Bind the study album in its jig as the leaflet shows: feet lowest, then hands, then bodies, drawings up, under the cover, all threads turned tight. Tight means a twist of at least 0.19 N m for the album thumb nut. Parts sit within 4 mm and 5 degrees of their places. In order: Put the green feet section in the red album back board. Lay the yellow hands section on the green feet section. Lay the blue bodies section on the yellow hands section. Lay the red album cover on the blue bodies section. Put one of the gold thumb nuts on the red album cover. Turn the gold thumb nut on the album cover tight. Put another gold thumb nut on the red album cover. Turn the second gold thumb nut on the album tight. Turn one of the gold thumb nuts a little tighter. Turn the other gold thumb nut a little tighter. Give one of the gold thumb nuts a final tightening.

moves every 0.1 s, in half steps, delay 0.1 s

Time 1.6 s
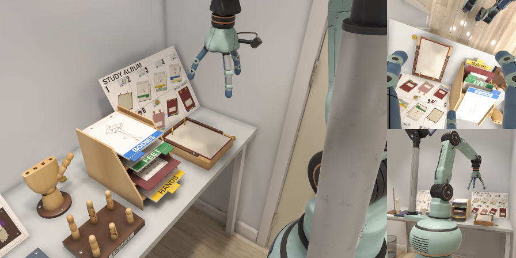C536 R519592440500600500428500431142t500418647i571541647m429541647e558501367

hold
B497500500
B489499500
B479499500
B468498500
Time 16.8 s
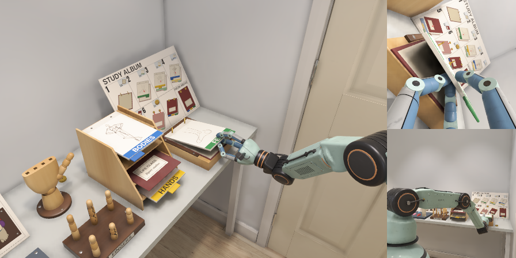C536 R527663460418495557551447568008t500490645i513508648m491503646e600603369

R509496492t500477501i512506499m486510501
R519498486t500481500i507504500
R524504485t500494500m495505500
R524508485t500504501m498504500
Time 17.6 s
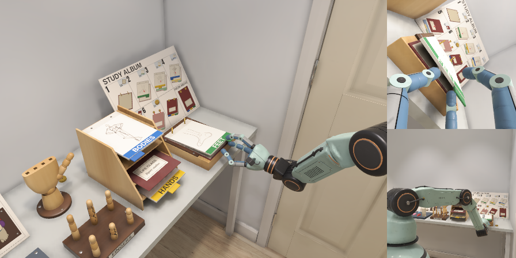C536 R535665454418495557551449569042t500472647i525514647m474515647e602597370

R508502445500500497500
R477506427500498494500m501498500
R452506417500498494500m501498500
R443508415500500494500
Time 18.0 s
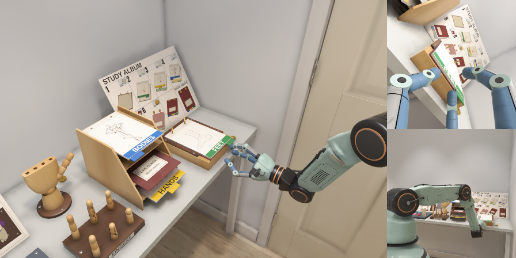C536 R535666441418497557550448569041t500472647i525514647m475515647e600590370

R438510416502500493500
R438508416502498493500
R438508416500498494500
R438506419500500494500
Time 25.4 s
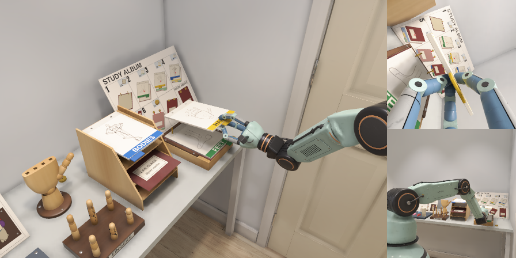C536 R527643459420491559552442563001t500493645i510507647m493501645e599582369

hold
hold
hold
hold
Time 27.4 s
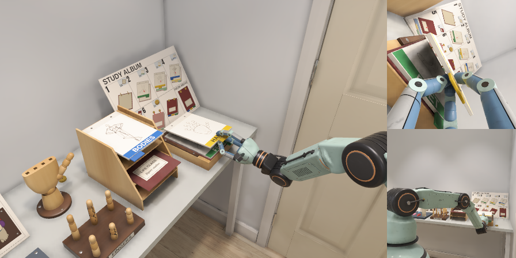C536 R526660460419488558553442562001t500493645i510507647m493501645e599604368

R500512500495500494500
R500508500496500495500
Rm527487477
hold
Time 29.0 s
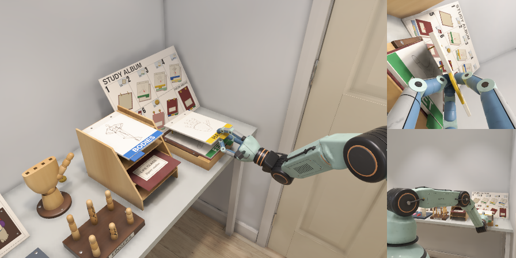C536 R526657460419488558553441561001t500493645i509507647m493500645e599600369

R501510502503498492500
R500512500
R500514500499500498500
R500516500497500497500
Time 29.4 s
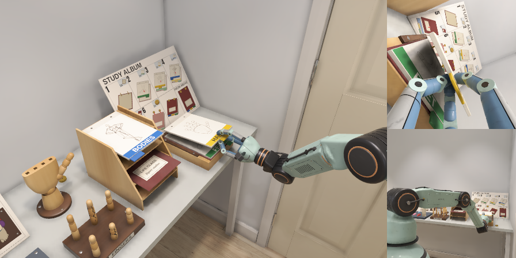C536 R527660460418491557549438561001t500493645i509507647m493500645e600601369

R500516500496500495500
R500512500495500494500
R500506500
hold
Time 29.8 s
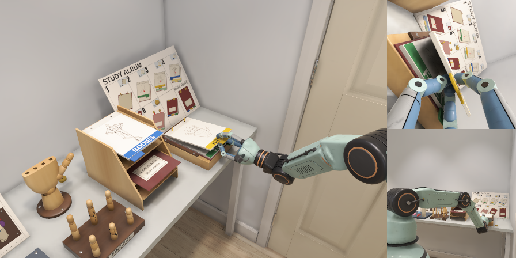C536 R526663460418496557547438563001t500493645i509507647m493500645e600601369

hold
hold
R500498500496500501500t500511494i484489489m515493490
R500496500491500505500t500501500i499500500m501500500
R500494500489500509500t500498500i502501500m498501500
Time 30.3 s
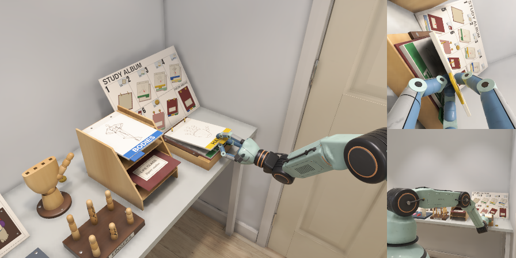C536 R526663460418497557547439564001t500493645i509507647m493501645e600601369

R500494500489500509500t500496500i503502500m496502500
R500494500491500508500t500489500i507504499m491505500
R502494499492500507500t500479500i515508498m485510500
R511496491493500504500t500478500i512506499m487510501
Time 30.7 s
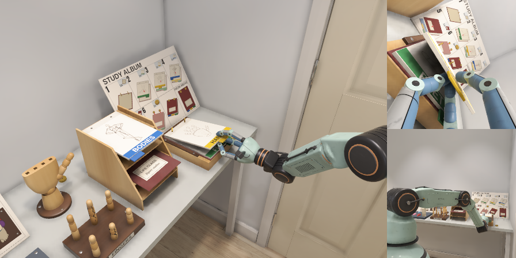C536 R527662460418496557550447568010t500488646i513509648m489503646e600600369

R519500486t500481500i508503500
R525506483500500500500t500492500i502500500m495505500
R525510483t500502501m498504500
R527510479t500507501
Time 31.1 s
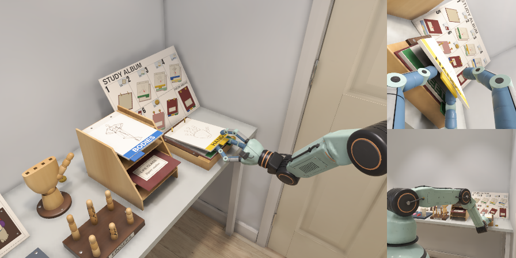C536 R530662457418497557551450570045t500465646i525515647m476512647e601596370

R530510474m499502500
R527500464t500502499i497498499m502499499
R516490454t500505498i492495497m509495497
R477478446500498497500t500501500i500500501m501499500
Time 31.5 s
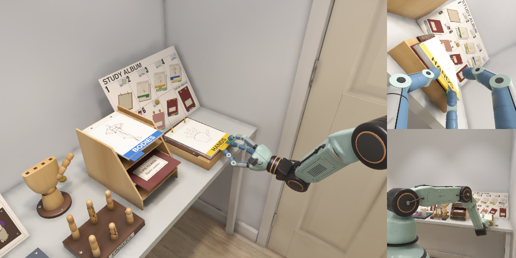C536 R536663451418497558551450570041t500471647i524514646m475515646e602591371

R433466444502498496500i502501501
R414460442502500496500
R411462442502500496500
R412462444502500496500
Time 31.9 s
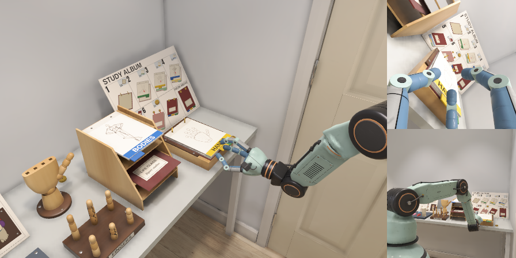C536 R525656439418498557550448569038t500472647i523513647m477514646e594580366

R411460442
R414460442500500497500
R414460442502500496500
R414462442500500494500
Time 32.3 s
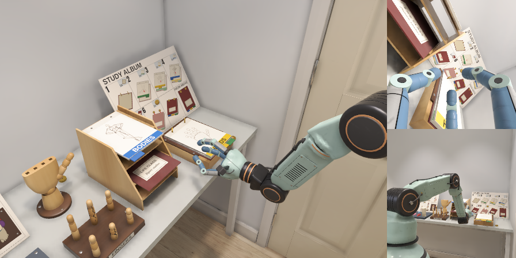C536 R506648427418500557548446569039t500472647i524514647m476514646e582572356

R412460444500500494500
R413460445
R422464449500500497500
R438472458500500497500
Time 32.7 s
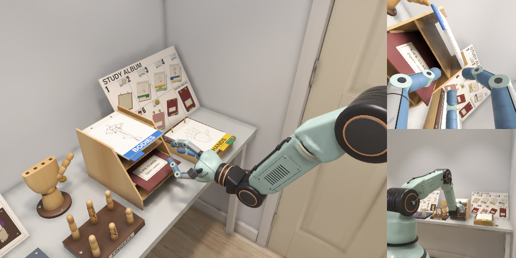C536 R487640414418502558547444568039t500472647i524514647m476514646e573565346

R455480470
R478490484502500499500
R493496495
hold
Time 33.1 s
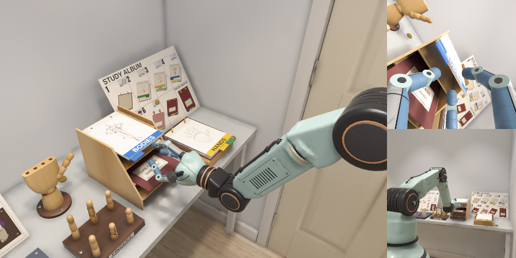C536 R477635407418503558546443568039t500472647i524514647m476514646e569563340

hold
R483502514
R465502527499500498500
R459502530
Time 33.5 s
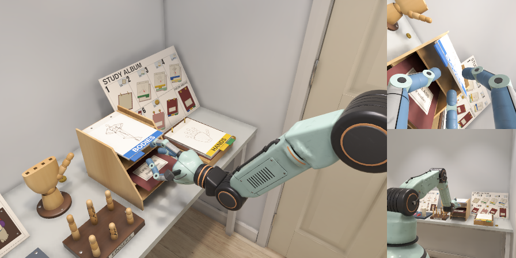C536 R474635410418503558546442568039t500472647i524514647m476514646e569564340

R463500527
R467502523
R470500520
R482500513
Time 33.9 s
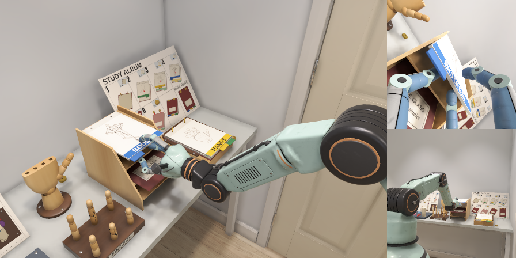C536 R466635415418504558545442568039t500472647i524514647m476514646e567571341

R495500504
hold
hold
Rt500505500i496497500m503498500
hold
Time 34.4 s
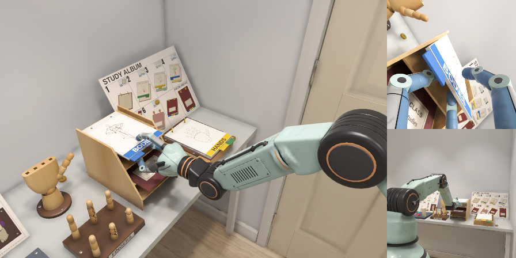C536 R465635416418504558545442568039t500472647i524514647m476514646e567573341

Rt500505500i495497500m504498500
Rt500505500i495498500m504498500
Rt500505500i495498500m504498500
Rt500505500i495498500m504498500
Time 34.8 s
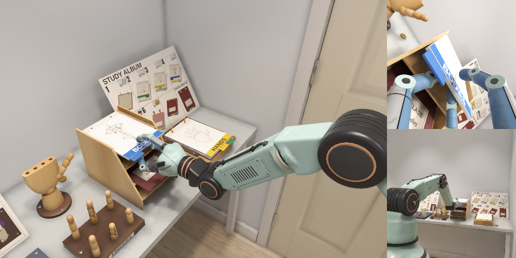C536 R465635416418504558545443568029t500478647i519511647m479512646e567573341

Rt500505500i495497500m504497500
Rt500505500i495497500m505497500
Rt500505500i495497500m505497500
Rt500505500i495497500m506498500
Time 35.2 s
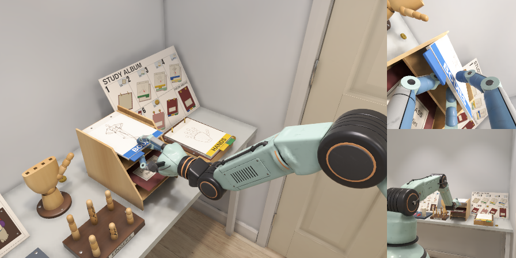C536 R465635416418504558545443568019t500484647i513508647m482509647e567573341

Rt500501500i495497500m506497500
Ri497498499m506497499
Ri499499499m507497499
Rm508497499
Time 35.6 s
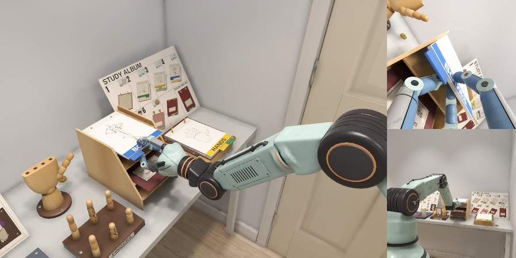C536 R465635416418504558545443568011t500486647i510506648m486507648e567573341

hold
Rm508497498
Rt500506497i491495495m510496494
Rt500515492i480489487m521490486
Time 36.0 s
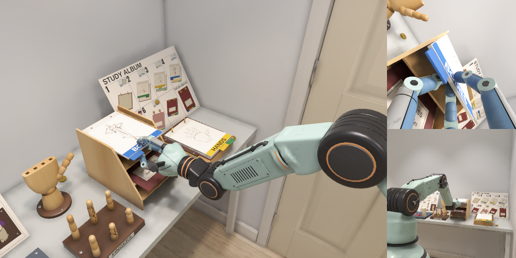C536 R465635416418504558545443568010t500486647i511506648m490504649e567573341

Rt500522487i471484478m529485476
Rt500516491i476486483m522491484
R502500499500500503500t500513493i478486484m520493487
R505496496504502507500i478486484m519494487
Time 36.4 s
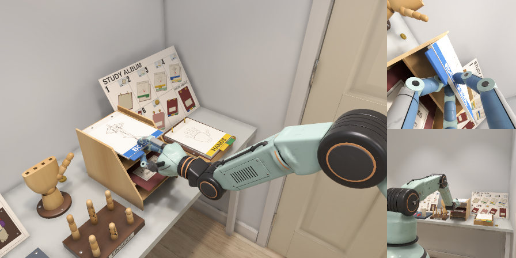C536 R465635416418504558545442568002t500491645i509506646m494500645e567573341

R513494491509502513500
R529492478513502518500
R547492465513502518500
R565492452508500512500t500515491i475484481m523491483
